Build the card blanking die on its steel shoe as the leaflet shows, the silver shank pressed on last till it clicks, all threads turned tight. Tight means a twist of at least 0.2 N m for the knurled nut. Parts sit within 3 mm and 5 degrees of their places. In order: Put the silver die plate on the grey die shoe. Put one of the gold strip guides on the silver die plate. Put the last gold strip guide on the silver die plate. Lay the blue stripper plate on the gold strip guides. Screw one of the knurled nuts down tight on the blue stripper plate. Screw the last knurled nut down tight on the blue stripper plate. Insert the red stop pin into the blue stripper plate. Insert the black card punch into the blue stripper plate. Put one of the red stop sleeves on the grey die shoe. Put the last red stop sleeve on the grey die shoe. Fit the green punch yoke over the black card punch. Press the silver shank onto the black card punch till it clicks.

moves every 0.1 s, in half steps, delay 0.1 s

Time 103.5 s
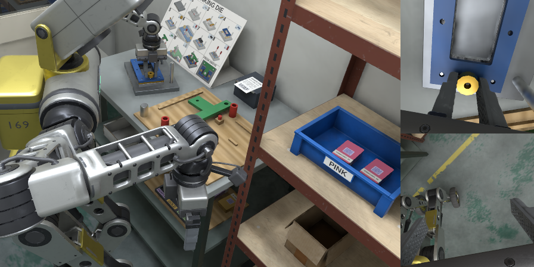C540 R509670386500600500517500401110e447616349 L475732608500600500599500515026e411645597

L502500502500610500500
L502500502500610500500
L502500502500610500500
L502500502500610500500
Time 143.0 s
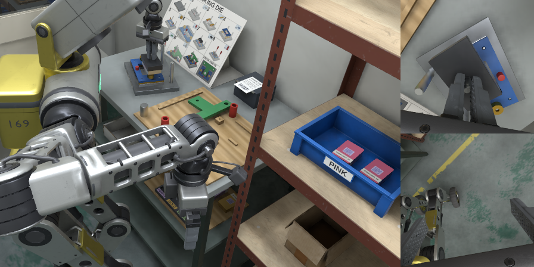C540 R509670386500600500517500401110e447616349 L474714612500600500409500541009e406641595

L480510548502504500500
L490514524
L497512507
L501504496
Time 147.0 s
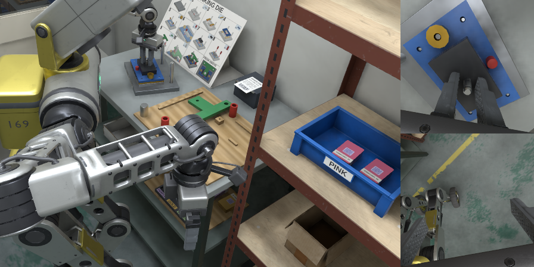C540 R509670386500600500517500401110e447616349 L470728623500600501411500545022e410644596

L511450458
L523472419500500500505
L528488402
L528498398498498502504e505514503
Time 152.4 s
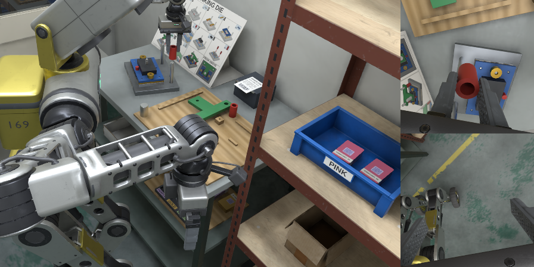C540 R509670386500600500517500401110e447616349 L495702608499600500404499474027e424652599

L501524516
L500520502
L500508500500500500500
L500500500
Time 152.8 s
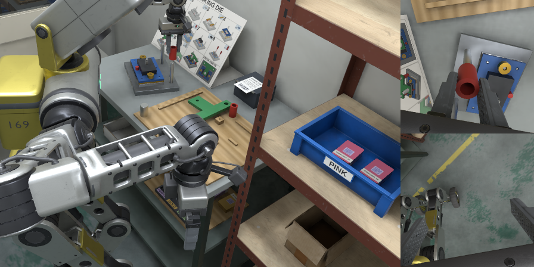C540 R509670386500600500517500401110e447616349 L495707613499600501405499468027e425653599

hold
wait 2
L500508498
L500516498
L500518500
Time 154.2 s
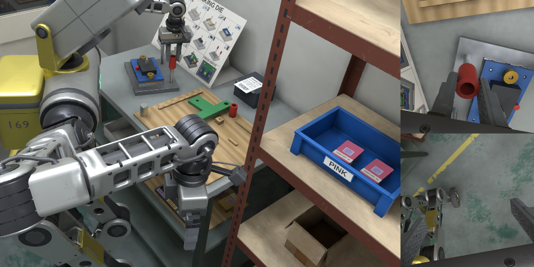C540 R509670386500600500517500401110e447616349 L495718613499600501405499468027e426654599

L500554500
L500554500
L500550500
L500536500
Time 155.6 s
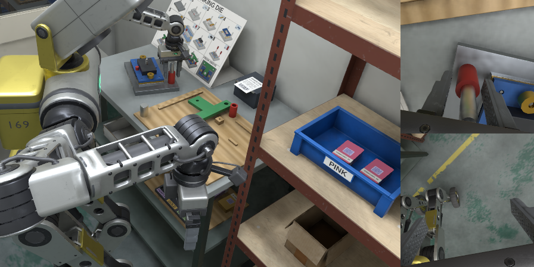C540 R509670386500600500517500401110e447616349 L495734613499600501405500468040e428658599

hold
L500470500
L500436500
L500410500
L505404495
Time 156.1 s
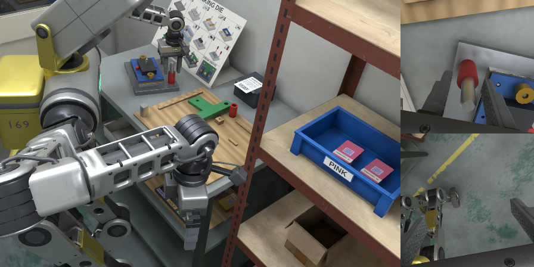C540 R509670386500600500517500401110e447616349 L495728613499600501405500468040e427656599

L534428474
L565464453498500500503e555518501
L583494439
L589506436500498500500
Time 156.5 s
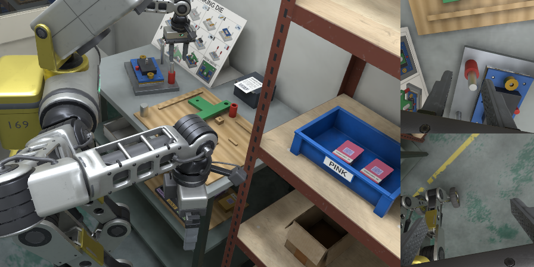C540 R509670386500600500517500401110e447616349 L502713608499600500405500468042e431656599

L588516435
L589518436
L589518436
L589518436500500500503
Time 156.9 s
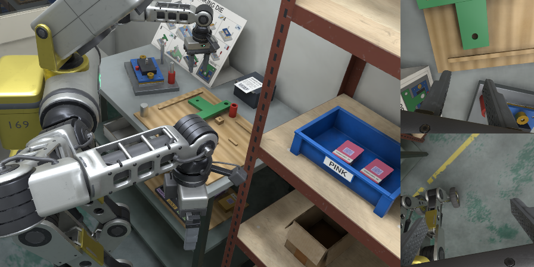C540 R509670386500600500517500401110e447616349 L524716592499600500405499468043e455664593

L586518435
L585518437
L580520442
L572522447
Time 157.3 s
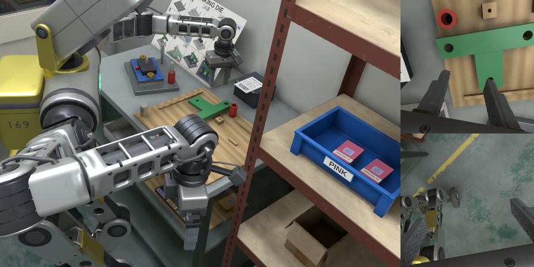C540 R509670386500600500517500401110e447616349 L540719580499600500405499467046e469667585

L558526458
L542532471
L520532485500498498500
L505526495
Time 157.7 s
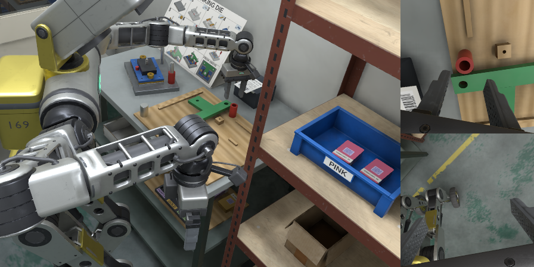C540 R509670386500600500517500401110e447616349 L554725570499600500405499467046e482670573

L500514500
hold
hold
hold
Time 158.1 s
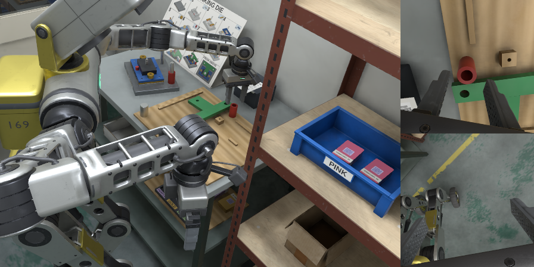C540 R509670386500600500517500401110e447616349 L554728570499600500406500467046e482671573

L500514502
L502526500
L502528498
L500524500
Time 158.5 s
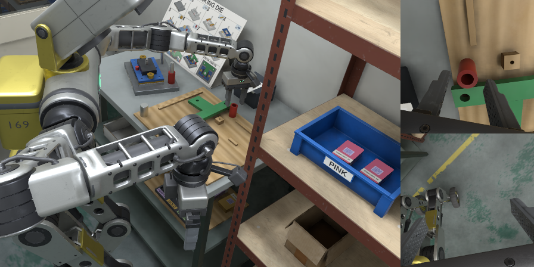C540 R509670386500600500517500401110e447616349 L554732570499600500406500467046e483672572

L500524500
L500522500
L500512500
hold
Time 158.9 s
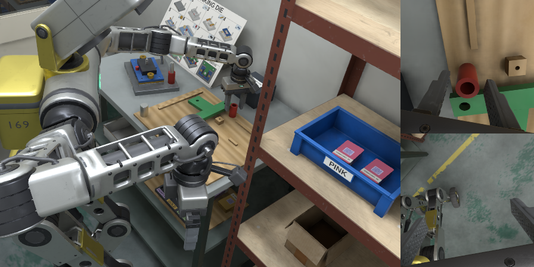C540 R509670386500600500517500401110e447616349 L554736570499600500406500467046e483674571

hold
L500500500500500500460
L500500500500500500460
L500500500500500500469
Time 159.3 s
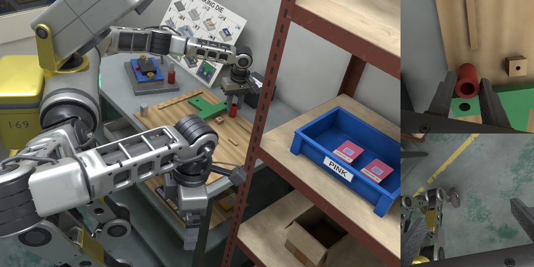C540 R509670386500600500517500401110e447616349 L554736570500600500406500467026e483674571

hold
L500496500
L500476500e499484508
L500448502
L495420507
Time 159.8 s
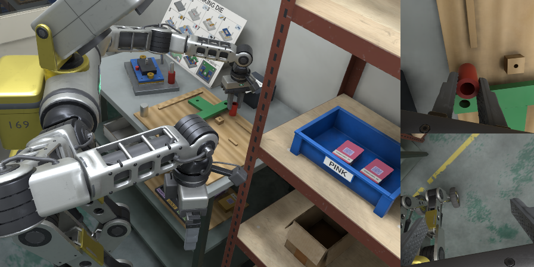C540 R509670386500600500517500401110e447616349 L554731570500600500406500467026e483671573

L486404514500498500500
L474402527
L464410540500496500500
L449432557500494500500
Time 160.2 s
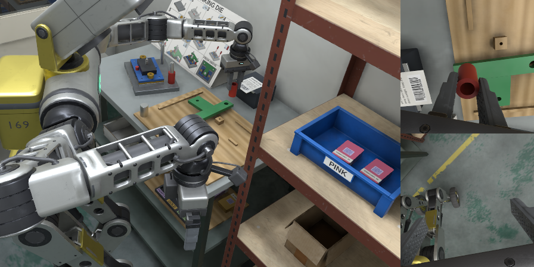C540 R509670386500600500517500401110e447616349 L550713575500600500406500466026e479666578

L438454567500494500500
L431474574500494502500
L428488579500492502500e428488542
L428494579500492500500e425488539
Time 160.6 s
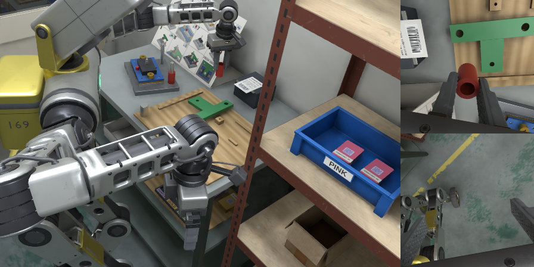C540 R509670386500600500517500401110e447616349 L537704590500600501408500461026e468662588

L428494579500494500500e430490532
L428494579500494500500e436486527
L428494579500492500500
L428494579500492502500
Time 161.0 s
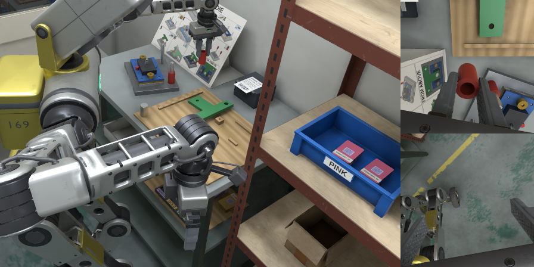C540 R509670386500600500517500401110e447616349 L521703607500600501410500456026e452659595

L428492579500492502500
L428492579500494500500
L428492579500494500500
L428494579500492502500
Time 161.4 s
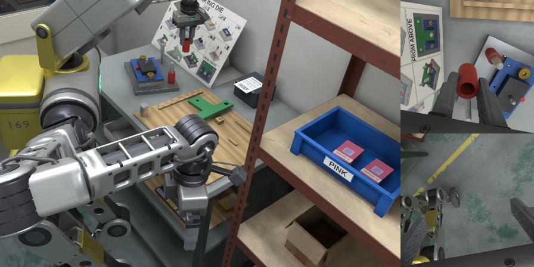C540 R509670386500600500517500401110e447616349 L505702624500600500413500451026e440656598

L430494577502492500500
L433498572502494500500
L438502567500494500500
L452510553
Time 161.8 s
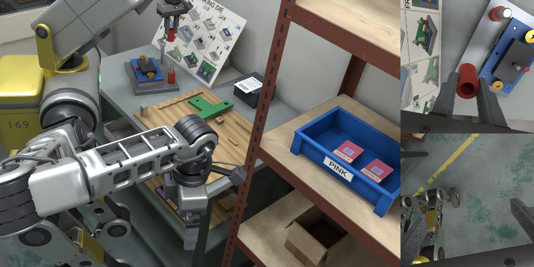C540 R509670386500600500517500401110e447616349 L490701641499600500415500447026e432654599

L465518536502496502500
L483524519
L495522507
L502514500
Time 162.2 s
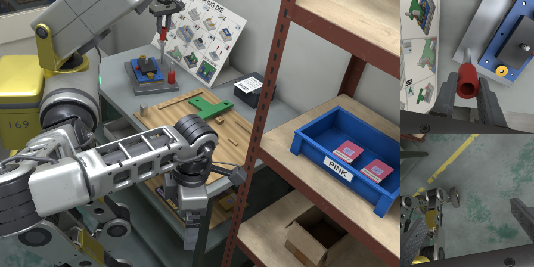C540 R509670386500600500517500401110e447616349 L483706648499600501417499445026e430654599

hold
hold
hold
L500508500498500498500
L500516500
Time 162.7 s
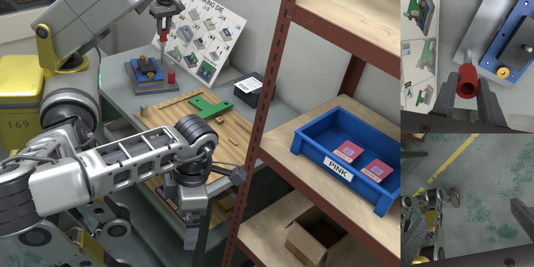C540 R509670386500600500517500401110e447616349 L484707647499600501417500445026e431654599

L500518500
L500514498
L500512498
L500512500
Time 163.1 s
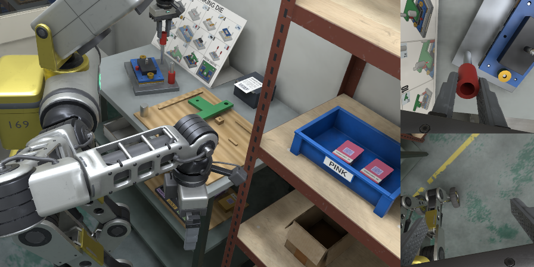C540 R509670386500600500517500401110e447616349 L484710647499600500417500445026e431655599

L500520500
L500526500
L500534500
L500540500
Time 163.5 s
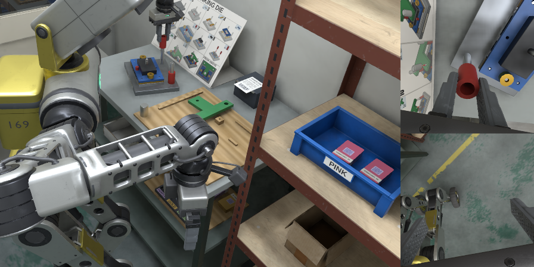C540 R509670386500600500517500401110e447616349 L484715647499600500417500445026e431656599

L500548500
L498554500
L498556500
L500550500
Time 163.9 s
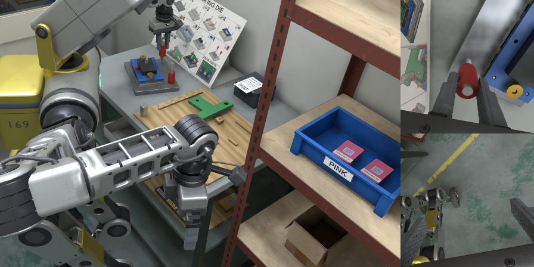C540 R509670386500600500517500401110e447616349 L484725647499600500417500445026e432658599

L500536500
L500522500
L500508500
hold
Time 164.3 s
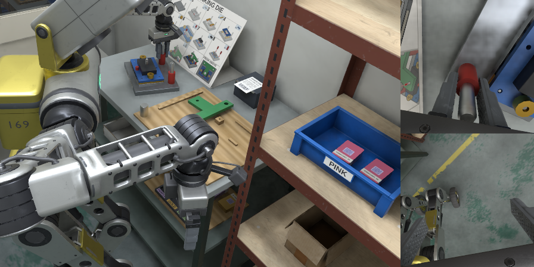C540 R509670386500600500517500401110e447616349 L484734647500600500417500445026e434661598

hold
L500504500500500500515
hold
hold
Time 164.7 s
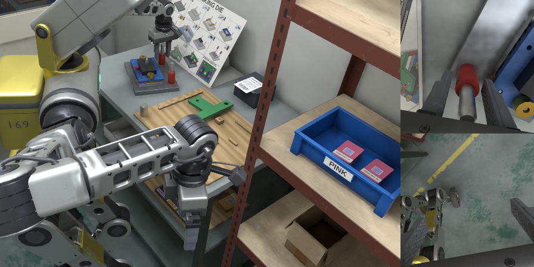C540 R509670386500600500517500401110e447616349 L484734647500600500417500445041e434662598

hold
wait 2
L500472500
L502442500
L505418493
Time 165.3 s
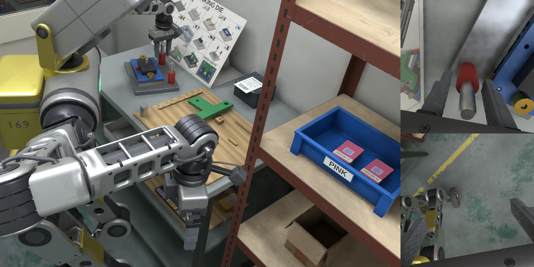C540 R509670386500600500517500401110e447616349 L484730647499600500417500445041e434661598

L511416480500500500505
L529440453498498498500
L547470427498496498504
L557488413498494498500
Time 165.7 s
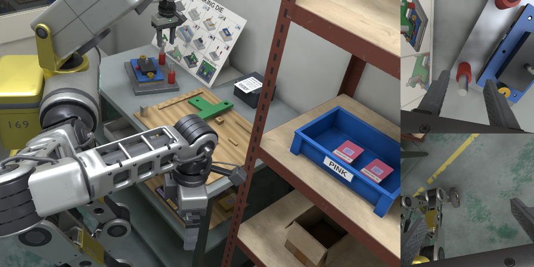C540 R509670386500600500517500401110e447616349 L488716640500600500417500444049e429656599

L556496412496494499504
L556500410496496499500
L556500410498496498505e522506500
L556498412498496498500e528504499
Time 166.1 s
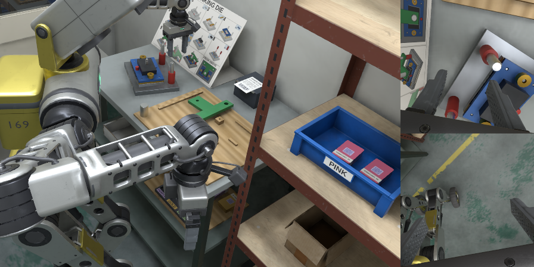C540 R509670386500600500517500401110e447616349 L500715621501600498419500441058e431657599

L556498412495496497504
L556500412495494497500
L556500412498494498504
L556502412498496498500
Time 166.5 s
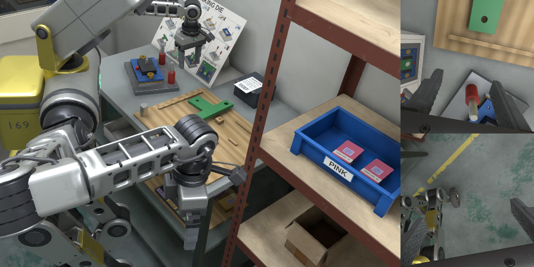C540 R509670386500600500517500401110e447616349 L513714601503600496422500438066e438658598

L555506414496496499504
L550516423496496499500
L543530432498496498500
L534546446
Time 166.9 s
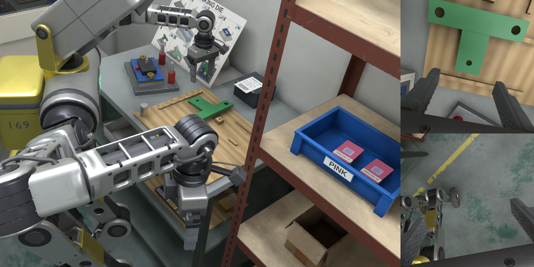C540 R509670386500600500517500401110e447616349 L524717584504600494424500435070e449663595

L524554460498498498500
L513554480
L505550491
L502540498
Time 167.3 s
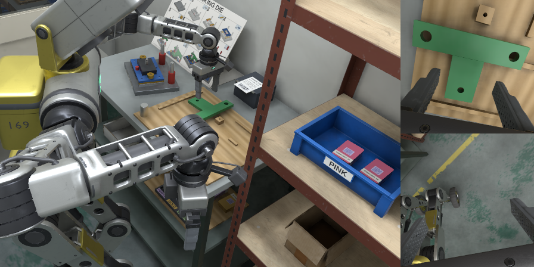C540 R509670386500600500517500401110e447616349 L529729576505600494425499434070e455669592

L500528500
L500512502
L500504500
hold
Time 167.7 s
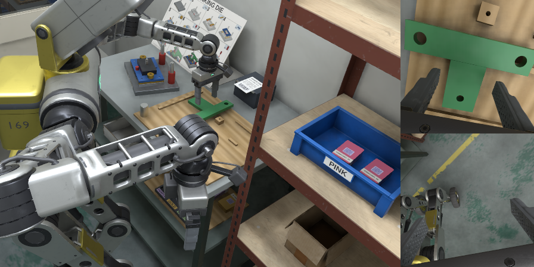C540 R509670386500600500517500401110e447616349 L529733576505600493425500434070e455670592

hold
L502514500
L502528500
L502532500
L502526500e506502497
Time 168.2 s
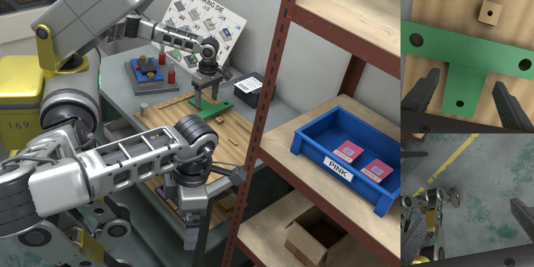C540 R509670386500600500517500401110e447616349 L529737576505600493425499434070e456672591

L502522498
L502518498
L500514500
hold
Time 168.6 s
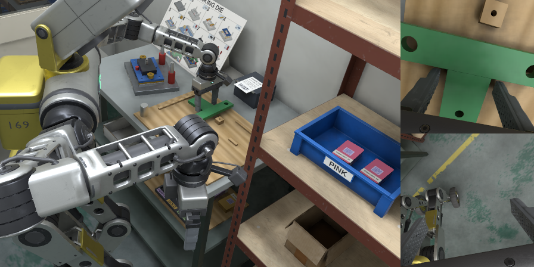C540 R509670386500600500517500401110e447616349 L529741576505600493425500434070e457673590

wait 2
L500498500500500500460
L500500500500500500460
L500500500500500500460
L500500500500500500490
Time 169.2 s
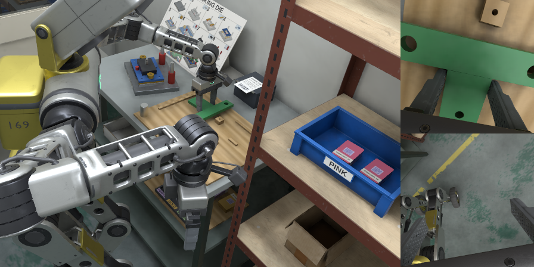C540 R509670386500600500517500401110e447616349 L529742576505600493425500434053e457673590

L500486500500500500490
L500462500500500500490
L498428502500498500500
L493402509500494500500
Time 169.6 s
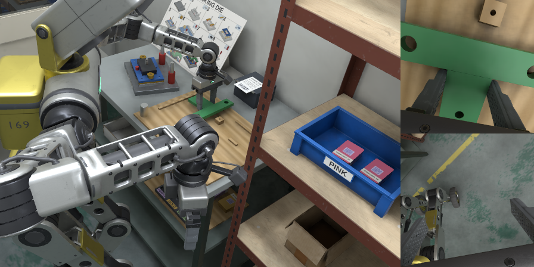C540 R509670386500600500517500401110e447616349 L529739576505600494425499434054e456672591

L483394519500486500500
L469402534500478502500
L459424545501472504500
L452452553501466504500
